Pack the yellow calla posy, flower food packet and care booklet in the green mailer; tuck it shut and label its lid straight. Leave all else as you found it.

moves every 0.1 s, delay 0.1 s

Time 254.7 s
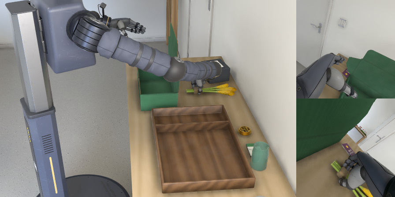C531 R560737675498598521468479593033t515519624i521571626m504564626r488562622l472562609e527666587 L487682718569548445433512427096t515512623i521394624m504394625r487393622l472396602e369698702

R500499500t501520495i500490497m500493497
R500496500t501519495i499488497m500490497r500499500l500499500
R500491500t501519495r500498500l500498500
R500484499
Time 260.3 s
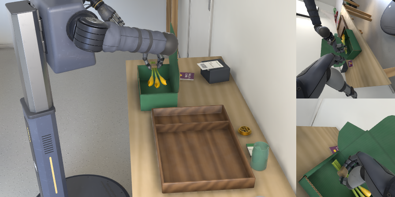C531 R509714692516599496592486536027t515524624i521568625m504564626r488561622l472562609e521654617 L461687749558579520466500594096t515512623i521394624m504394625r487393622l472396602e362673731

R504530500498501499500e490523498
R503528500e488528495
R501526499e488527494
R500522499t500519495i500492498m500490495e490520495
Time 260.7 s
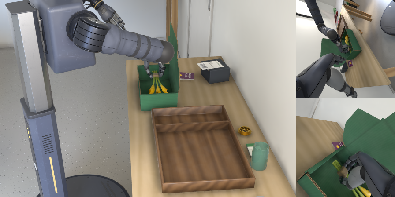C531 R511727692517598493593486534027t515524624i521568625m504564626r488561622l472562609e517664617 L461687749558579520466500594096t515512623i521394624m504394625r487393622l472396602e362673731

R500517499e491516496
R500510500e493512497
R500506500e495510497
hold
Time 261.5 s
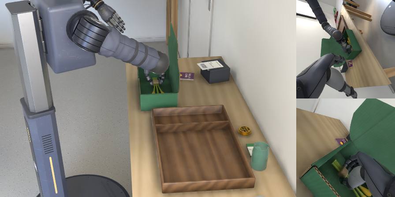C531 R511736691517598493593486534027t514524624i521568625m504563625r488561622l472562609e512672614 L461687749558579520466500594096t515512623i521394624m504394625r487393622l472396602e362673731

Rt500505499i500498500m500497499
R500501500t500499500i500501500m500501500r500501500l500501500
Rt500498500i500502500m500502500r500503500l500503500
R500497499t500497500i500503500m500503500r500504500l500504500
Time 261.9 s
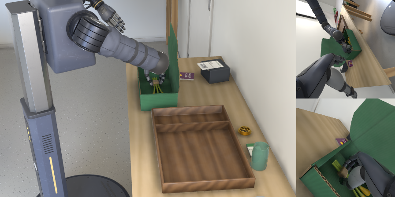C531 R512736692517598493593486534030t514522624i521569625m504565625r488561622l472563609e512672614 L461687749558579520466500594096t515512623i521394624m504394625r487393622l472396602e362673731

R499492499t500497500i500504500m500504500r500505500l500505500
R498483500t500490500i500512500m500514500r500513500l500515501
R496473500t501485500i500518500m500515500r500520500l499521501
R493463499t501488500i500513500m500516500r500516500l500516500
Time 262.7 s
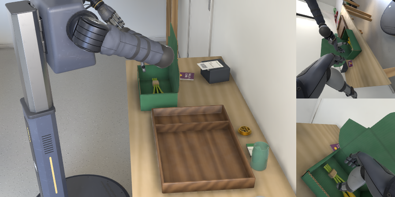C531 R507715690514599494593488534067t515505625i521587625m504587626r488587622l473588609e517665614 L461687749558579520466500594096t515512623i521394624m504394625r487393622l472396602e362673731

R495473462500497521500l500501500e521496459
R496481451500497523500t500501500e524491449
R496488445499498522500e521492442
R498494442499499519500e514498437
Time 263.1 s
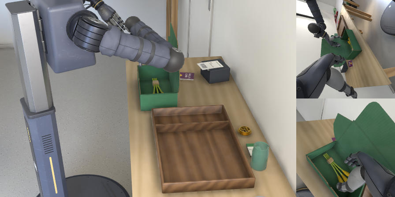C531 R503703675487599494591514538067t515505625i521587625m504587626r488588622l472590609e526662599 L461687749558579520466500594096t515512623i521394624m504394625r487393622l472396602e362673731

R499498441500499516500e506501432
R501501440499498514500e501499429
R504502440499498513500e495493429
R508503441499499511500
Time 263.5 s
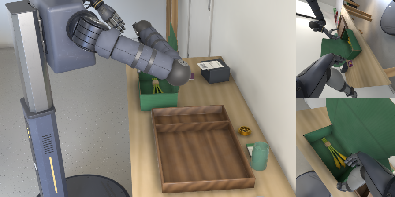C531 R502701647462592493584537540067t515506625i521587625m504587626r488588622l472589609e530661570 L461687749558579520466500594096t515512623i521394624m504394625r487393622l472396602e362673731

R511504442498500509500
R515505443497500506500
R520505445497500504500
R526505447497501502500
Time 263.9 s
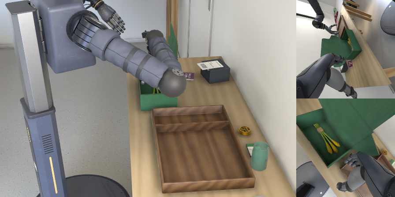C531 R507703623452587491579548539067t515506625i521587625m504587626r488588622l472589609e523655540 L461687749558579520466500594096t515512623i521394624m504394625r487393622l472396602e362673731

R531505450496502499500
R537505455495503496500
R541506460494504493500
R546506465493505490500
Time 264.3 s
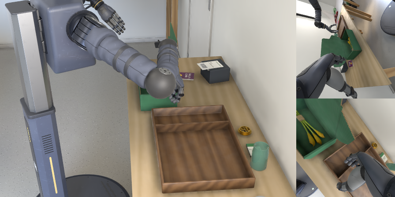C531 R521705602454588487581548534067t515506625i521587625m504587626r488588622l472589609e513645521 L461687749558579520466500594096t515512623i521394624m504394625r487393622l472396602e362673731

R548506468493505488500
R550506472493505487500
R551506475492504486500
R552507478491504485500
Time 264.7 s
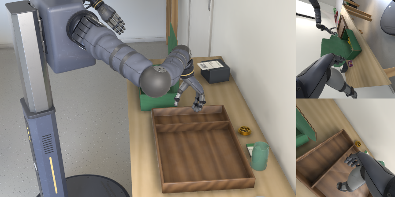C531 R542708588468593481590536523067t515506625i521587625m504587626r488588622l472589609e509641516 L461687749558579520466500594096t515512623i521394624m504394625r487393622l472396602e362673731

R552508479490504485500
R552510480489503486500
R552511480489502486500
R552513480489502487500
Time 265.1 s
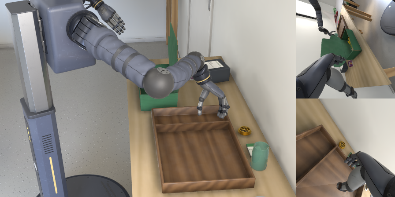C531 R565711579486594468597519515067t515506625i521587625m504588626r488588622l472589609e512643519 L461687749558579520466500594096t515512623i521394624m504394625r487393622l472396602e362673731

R551516480488502487500
R549520481488501488500e513514521
R548523482488501489500
R546525484488501489500
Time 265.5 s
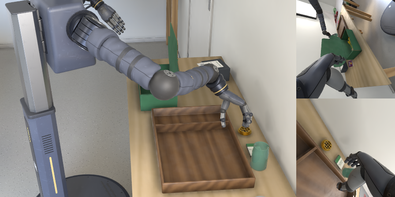C531 R587718569501588452599505510067t515506625i521587625m504588626r488588622l472589609e516649526 L461687749558579521466500594096t515512623i521394624m504394625r487393622l472396602e362673731

R540527487489500490500
R530522491492500492500
R519515495495500495500
R509508499497500497500
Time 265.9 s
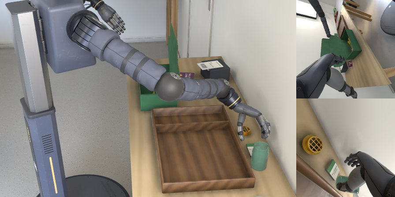C531 R602727563509580441599495509067t515506625i521587625m504588626r488589622l472589609e520657536 L462687749558579520466500594096t515512623i521394624m504394625r487393622l472396602e362673731

hold
hold
hold
hold
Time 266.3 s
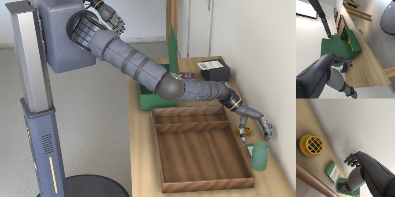C531 R605729562511578439599493509067t515506625i521587625m504588626r488588622l472589609e521658539 L461687749558579520466500594096t515512623i521394624m504394625r487393622l472396602e362673731

hold
Re497506499
Re493513499
Re490518500
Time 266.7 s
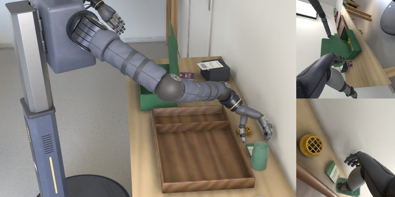C531 R605729562511578439599493509067t515506625i521587625m504588626r488588622l472589609e521659539 L461687749558579520466500594096t515512623i521394624m504394625r487393622l472396602e362673731

Re489519501
Re489520502
Re489520504
Re489520505
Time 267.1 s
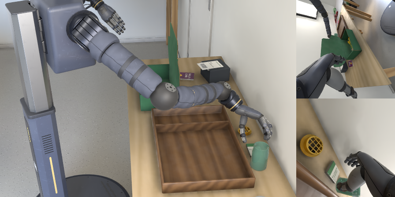C531 R605729563511579439599493509067t515506625i521587625m504588626r488588622l472589609e516667539 L461687749558579520466500594096t515512623i521394624m504394625r487393622l472396602e362673731

R500500500e489520507
Re488521508
Re488521510
Re488521512
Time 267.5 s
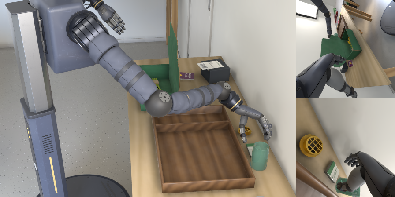C531 R605729562511579439599493509067t515506625i521587625m504588626r488589622l472589609e512676542 L461687749558579520466500594096t515512623i521394624m504394625r487393622l472396602e362673731

Re487520514
Re487520516
R500500500e488519518
Re489517518
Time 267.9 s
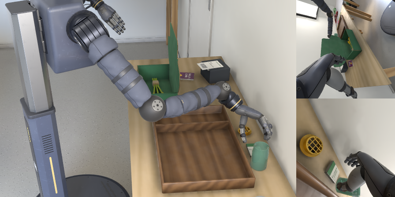C531 R605729562511579439599493509067t515506625i521587625m504588626r488588622l472589609e506685548 L461687749558579521466500594096t515512623i521394624m504394625r487393622l472396602e362673731

hold
hold
hold
R499499501504500500500t500502500i500497500m500497500r500498500l500499500
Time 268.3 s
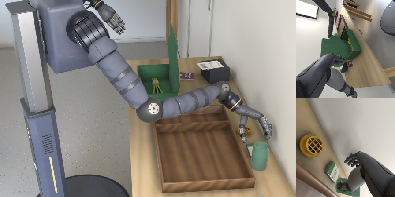C531 R605729563511578439599493509067t515506625i521587625m504588626r488588622l472589609e504689552 L461687749558579520466500594096t515512623i521394624m504394625r487393622l472396602e362673731

R499498503508500501500t500503500i500498500m500499500r500496500l500497500
R498501503511499501500t500510500i500495500m500497500l500498500
R498505502511499501500t500502500i500498500m500499500
R499511498508500501500t500509500i500494500m500496500
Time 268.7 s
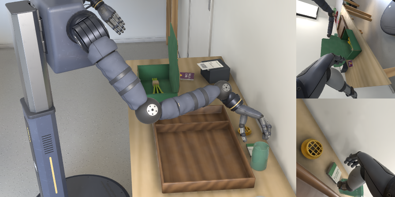C531 R604729564511584447599493509061t515510625i521585625m504586626r488585622l473584611e503689551 L461687749558579520466500594096t515512623i521394624m504394625r487393622l472396602e362673731

R500517494504500501500t500497500i500501500m500499500
R500519494
R500517494
R500513496
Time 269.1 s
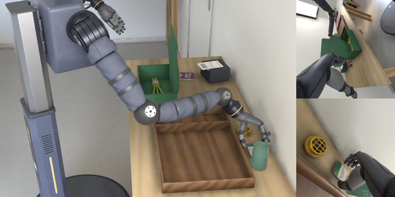C531 R604736562510588454599494509058t515511625i521584625m504584626r488585622l473583611e501690550 L461687749558579520466500594096t515512623i521394624m504394625r487393622l472396602e362673731

R500508497
R500504498
R500502499
hold
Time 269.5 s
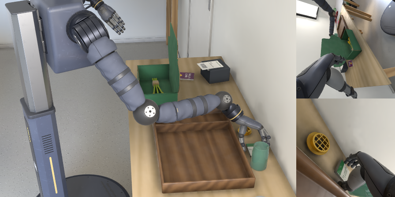C531 R604739561510588454599493509059t515509625i521584625m504584626r488585622l473583611e501690550 L461687749558579520466500594096t515512623i521394624m504394625r487393622l472396602e362673731

hold
Rt501508500i500492500m500491500r500492500l499499498 L492501503500499500500t500496501i500505501m500505500r500505500l500503502
Rt501512500i500488500m500488500r500488500l499496498 L481502507500497500500
Rt501512500i500489500m500493500r500489500l499495498 L467504512499495500500t500496501i500506501m500505500r500505500l500503502
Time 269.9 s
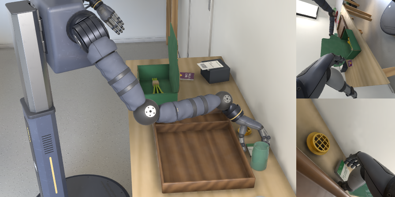C531 R604739561510588454599494509053t514511625i521580625m504579626r488580622l473582611e501690551 L459688750558579521465500594096t515510624i521398625m504396625r488396622l472397603e362674730

Rt501500500i500499500m500495500 L455506517499494500500t500497501i500501500m500501500r500504500l500504502
R500501499t502503499i500498499m500500499r500497499l500494500 L447508521499493500500t500493501i500503500m500501500
Rt502508499i500496499m500499499 L444508522499492500500t500497500i500501500m500503500r500502500l500502501
Rt502512498i500494499 L443508522499492500500t500498500i500501500m500501500e481501474
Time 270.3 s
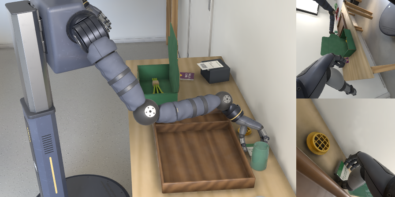C531 R604739561510588454599493509046t514514624i521577625m504574626r488572622l472577609e501690551 L442690757557579525458502591090t515505625i521401625m504399625r488401622l472401605e354677720

R500499500m501498500 L444508522499492500500t500501499m500502500e483498478
R500495500t502512499i499492499m501496500r500498500l500498500 L449507521499492500500
R500489500t501511499 L456506518499493500500t500501500
R500480500i499491499l500498500 L470505512
